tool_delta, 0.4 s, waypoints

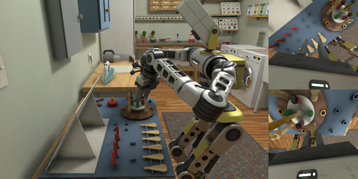R 71 437 1103, 0 100 -1, -27 1 96, 17. L 39 344 810, -23 94 26, 76 0 65, 33. Base. Camera 562, 0 35 94, 100 0 0

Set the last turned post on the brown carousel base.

R500500510500500500484 B500500500
